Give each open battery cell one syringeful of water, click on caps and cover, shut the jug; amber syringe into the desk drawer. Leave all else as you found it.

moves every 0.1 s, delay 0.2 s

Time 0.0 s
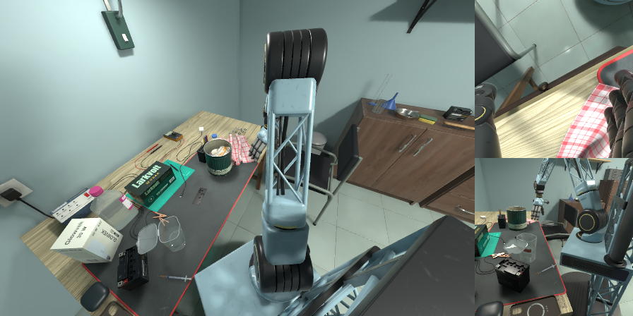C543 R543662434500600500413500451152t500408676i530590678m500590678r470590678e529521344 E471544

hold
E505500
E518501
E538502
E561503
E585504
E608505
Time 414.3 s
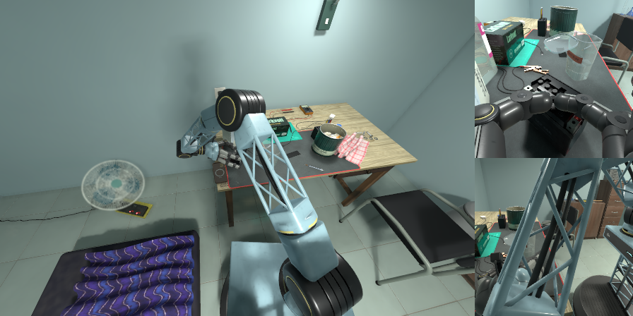C548 R497662410594525522524497403001t500486658i530608670m500510660r470606671e502562353 E502548

R501502500
R500502500
R500502500
R500502500
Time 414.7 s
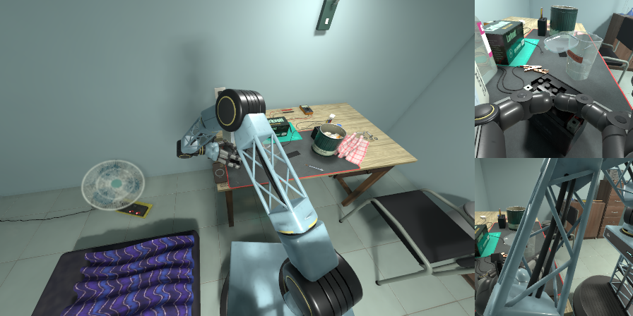C548 R497662411594525522524497403001t500486658i530608670m500510660r470606671e502563353 E502548

R501502500
R500500500
hold
hold
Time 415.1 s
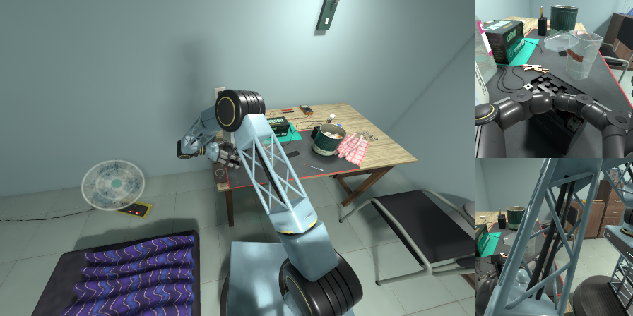C548 R497663411594526523524498403001t500486658i530608670m500510660r470606671e502563353 E502548

hold
hold
hold
Rt500501499i500499500m500498499
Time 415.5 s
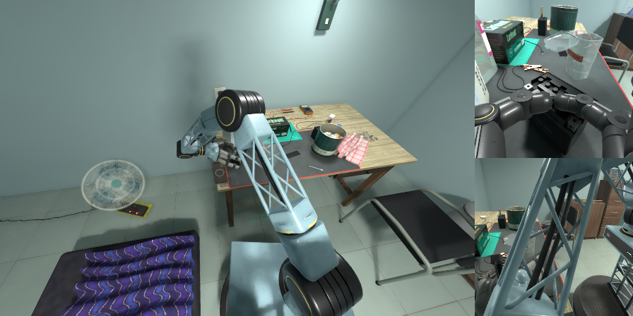C548 R496662411594526523524497403001t500486658i530608670m500510660r470606671e502563353 E502548

Rm500499500
Rt500499500i500501500m500501500
hold
Rt500498500m500501500
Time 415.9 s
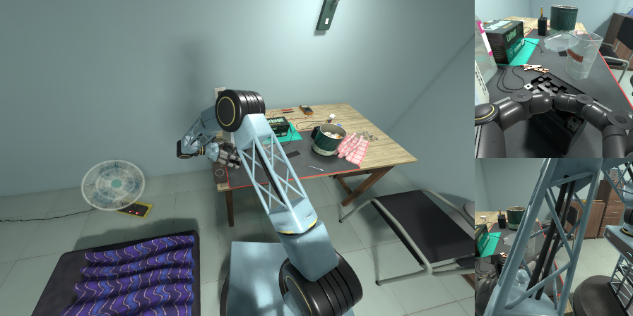C548 R497663411594526523524497403002t500486658i530608669m500511660r470606671e502563353 E502548

Rm500502500
Rt500496500i500500499m500504500
Rt500495500i500501499
Rt500497500i500503498m500503500r500503498
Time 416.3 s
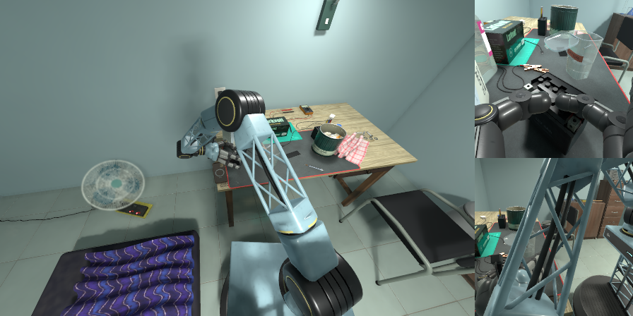C548 R497663411594526523524497403006t500484658i530608670m500513660r470606671e502563353 E502548

Rt500499500i500509493r500510493
Rt500501500i500511492r500514490
Ri500510492r500513490
Ri500507494r500508493
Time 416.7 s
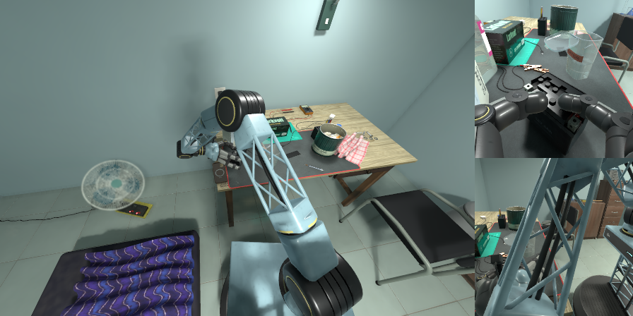C548 R497663411594526522524497403011t500481658i530616664m500516660r470615665e502563353 E502548

Ri500504496r500505496
Ri500503497
hold
R501495500500500502500
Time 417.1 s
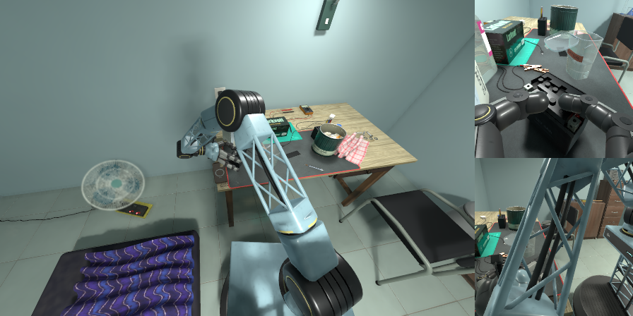C548 R497663411594526522524497403011t500482658i530623658m500516660r470625657e502563353 E502548

R501487500499501505500e506485493
R501483501497504511500e508475487
R500487501496508518500r500500499e517472488
R500491501496510525500
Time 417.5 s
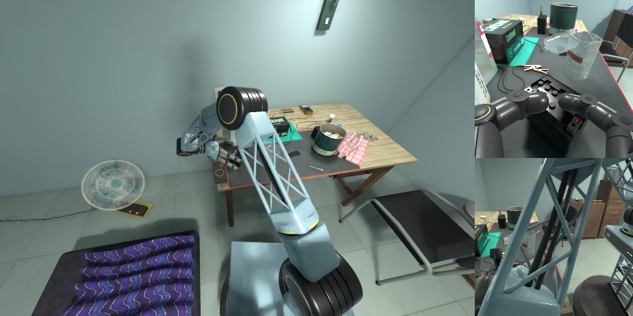C548 R497659411592532520522497403011t500482658i530624657m500516660r470624657e504558351 E502548

R501494502495512529500r500502498
R502494502496513532500
R502496502497513533500
R503496501499513533500
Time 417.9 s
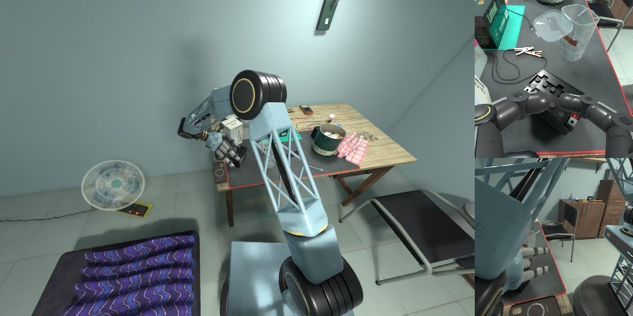C548 R496657411576565504508497400011t500482658i530624657m500516660r470622660e519547348 E502548

R503497501500513533500
R503499501501512533500
R503500500502512532500
R503501499502511529500e543479480
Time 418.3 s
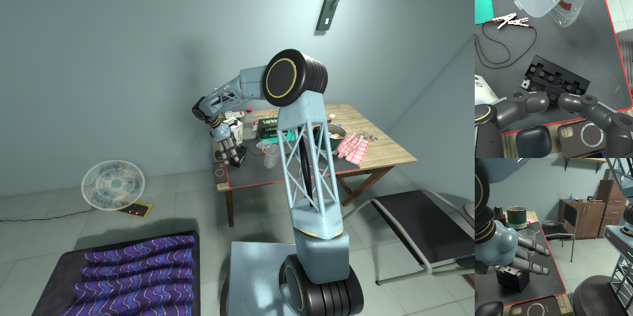C548 R496657411541591494491498400011t500482658i530624657m500516660r470623658e539537344 E502548

R503501500503510525500
R502502500503507520500
R502504499502505515500
R501504500501503510500
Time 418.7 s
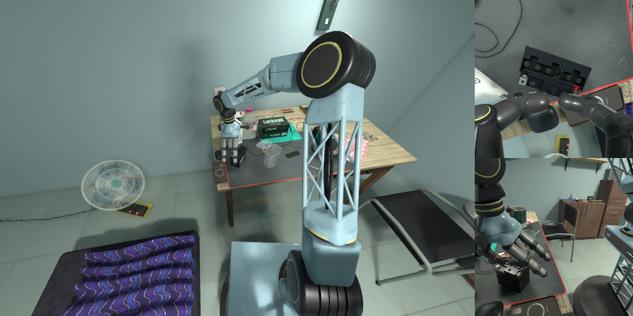C548 R496657411508600495478497402011t500482658i530624657m500516660r470623658e554530337 E502548

R500502499
hold
hold
hold
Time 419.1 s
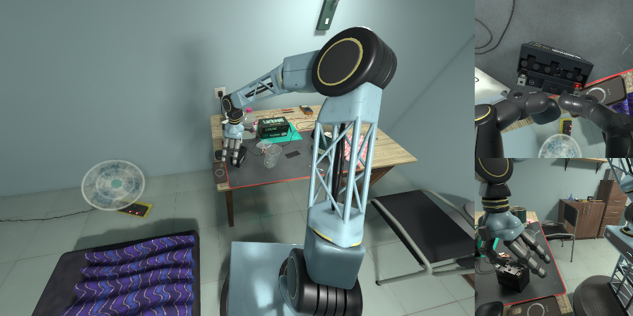C548 R496658411499600496476496403011t500482658i530624657m500516660r470623658e558529336 E502548

R500505500
R500509500
R499511500
R499509500
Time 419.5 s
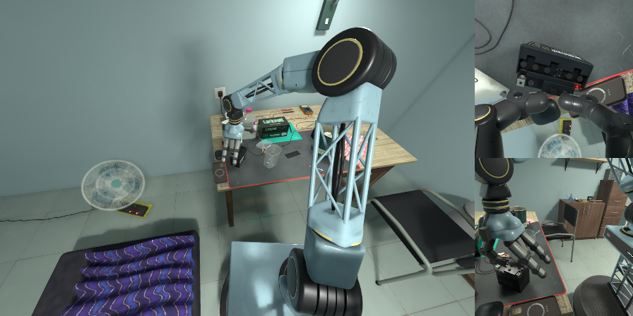C548 R496660411499600496476496403011t500482658i530624657m500516660r470623658e558530337 E502548

R500506500
hold
hold
hold
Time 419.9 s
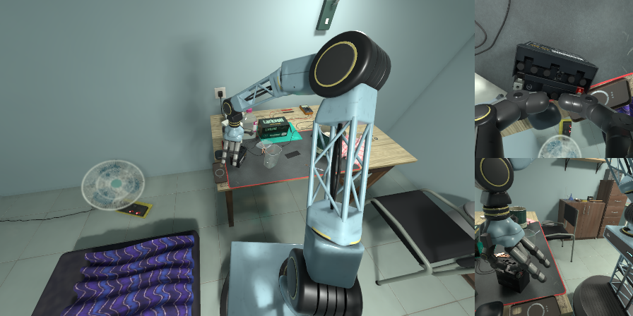C548 R496663411499600496476496403011t500482658i530624657m500516660r470623658e558531338 E502548

hold
Rt500503500m500496499r500502498
Rt500505500m500495499
Rm500495500
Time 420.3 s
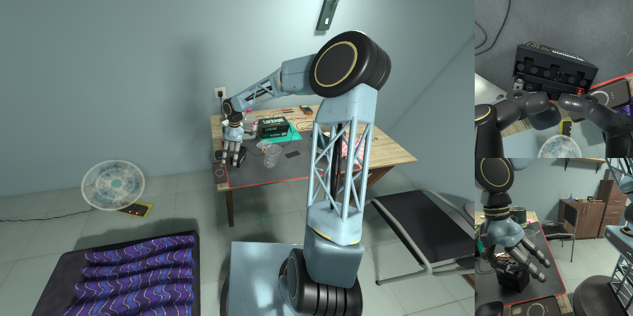C548 R496663411499600496476496403010t500482658i530624657m500515660r470623659e558531338 E502548

Rt500504500m500495500r500502498
Rt500504500m500495500
Rt500499500m500499499
Rt500501498i500496504m500497497r500499500
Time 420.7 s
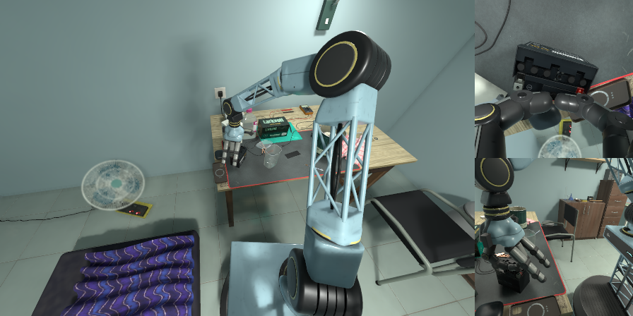C548 R496662411499600496476496403001t500486658i530624657m500511661r470622660e558531338 E502548

Ri500494505r500497502
R500500499t500502499i500493506m500496498r500497503
R500498499i500492506m500496499r500499500
R500497500i500492506r500501499
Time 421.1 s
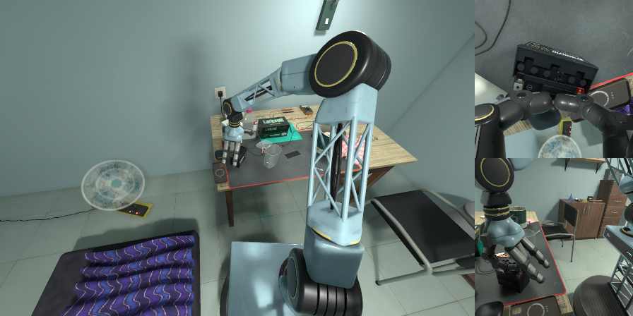C548 R496662411499600496476496403002t500486657i530619662m500510660r470615665e558531338 E502548

R500496501i500493505r500498501
R500496500t500503499i500494504r500494504
hold
Rr500495503
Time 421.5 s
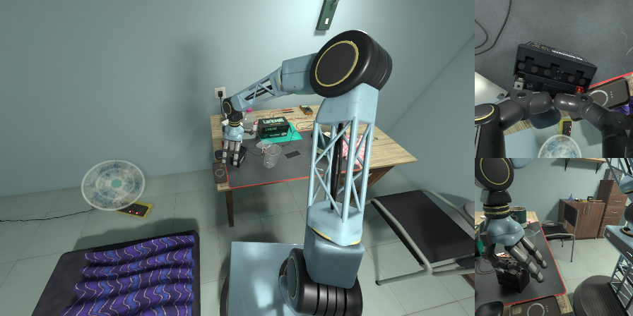C548 R496661411499600496476496403001t500485658i530610668m500510660r470614666e558530337 E502548

hold
hold
R501492500500503497500
R501484499499505493500
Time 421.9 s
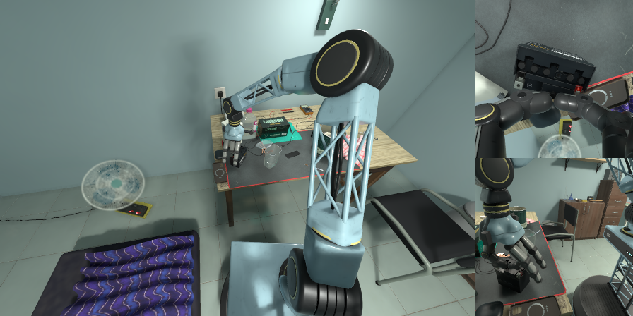C548 R496661411499600496476496403001t500486658i530609669m500510661r470609669e558530337 E502548

R502483498497508487500
R503489498496510484500
R504497499495511482500
R504502498495510484500
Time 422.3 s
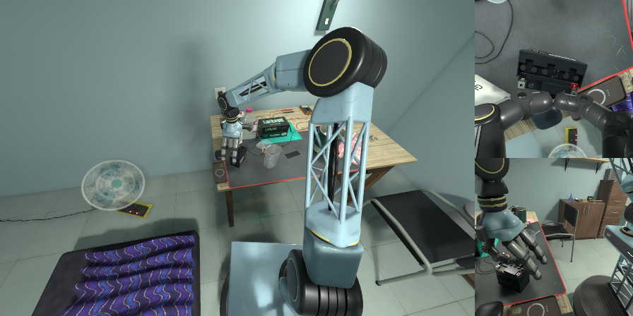C548 R497655410513599492466497406001t500486658i530609669m500510661r470608669e551529336 E502548

R503508499495508487500
R502511499497505492500
R502508500498503496500
R501503500499501498500
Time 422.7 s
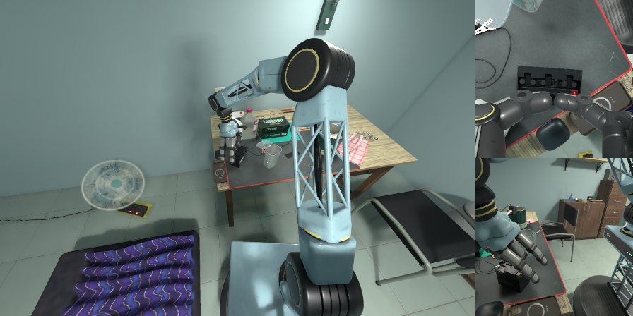C548 R499658410528595484455498411001t500486658i530609669m500510661r470608669e542535342 E502548

R501500500500500499500
hold
hold
R502505499
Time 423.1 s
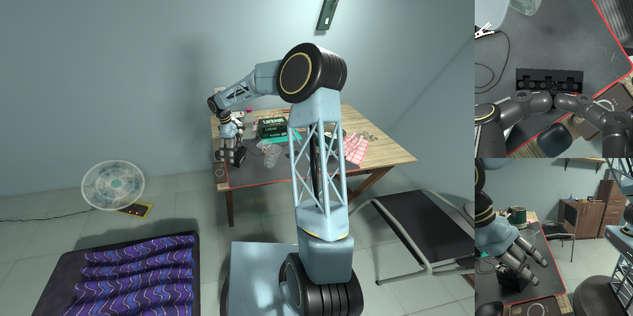C548 R499658410530594483454499411001t500486658i530609669m500510661r470608669e542535343 E502548

R504510497
R505511497
R505509497
hold
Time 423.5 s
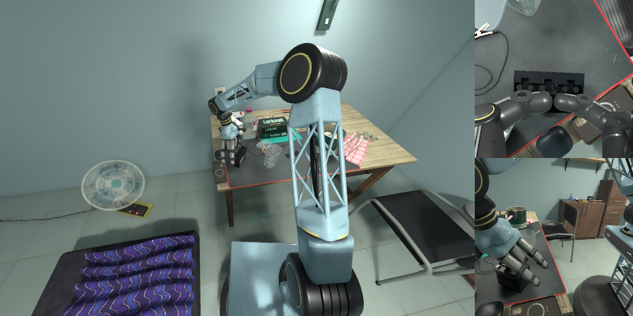C548 R500661409530594483454499411001t500486658i530609669m500510661r470608669e542536343 E502548

R501502499
hold
hold
R500500500
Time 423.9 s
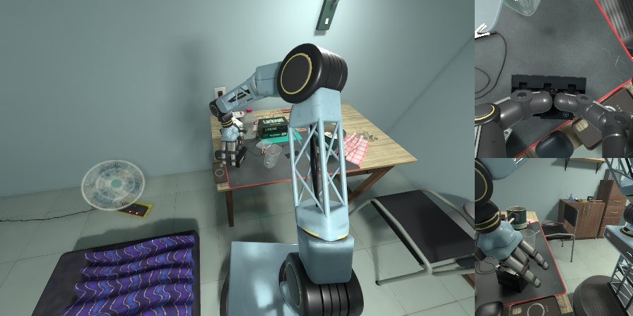C548 R501663408530594483454499411001t500486658i530609669m500510661r470608669e542536344 E502548

R500501500
R500502500
R499503500
R499503500
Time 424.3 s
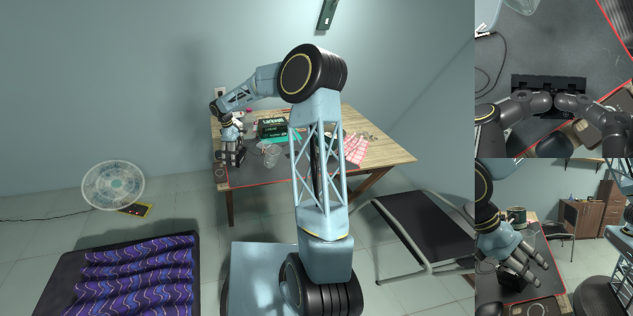C548 R501663408530594483454499411001t500486658i530609669m500510661r470608669e542536344 E502548

R499503500
R500500500
hold
hold
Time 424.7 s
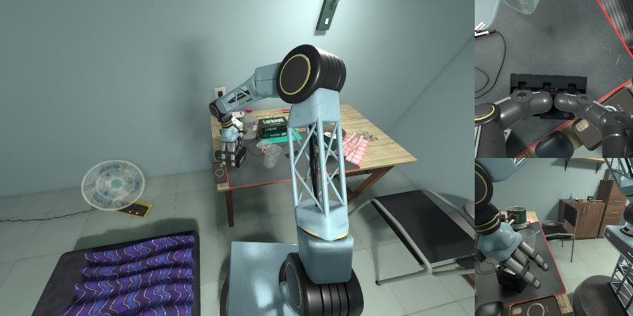C548 R501664409530594483454499411001t500486658i530609669m500510661r470608669e542536344 E502548

hold
hold
hold
R501500499
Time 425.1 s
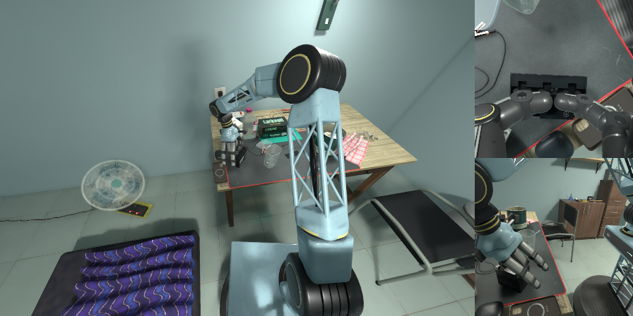C548 R501664409530594483454499411001t500486658i530609669m500510661r470608669e542536344 E502548

R502500499499500500500
R503500499
R502500500500500501500
R502500499503500505500
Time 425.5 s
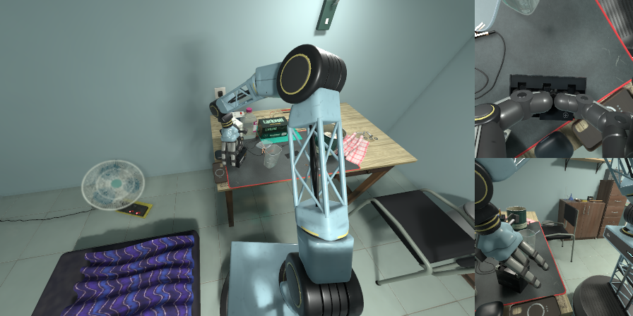C548 R501664408530594483454498411001t500486658i530609669m500511661r470608669e542537344 E502548

R503500499505500510500
R503500499506500512500
R502500499506500512500
R502500499506500513500
